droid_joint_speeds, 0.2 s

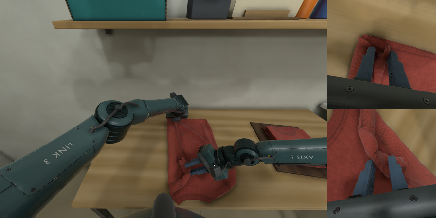R joints 90 58 -125 124 -95 20 -88, 357 -106 841, 13 67 -73, 53 58 62, 24. L joints 83 -16 -119 32 -98 52 60, 653 -65 831, 50 1 -87, 1 -100 -1, 23. Torso joints 380. Base. Head 0 38. Camera 116 0 1321, 79 0 -62, 0 -100 0

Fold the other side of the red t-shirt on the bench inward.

[0.04, 0.19, 0.01, 0.01, 0.38, 0.08, -0.47, 0.75, 0.01, -0.07, -0.08, 0.07, -0.12, -0.04, 0.23, 0.79, 0.000, 0.000, 0.000, 0.00, 0.00, 0.00]
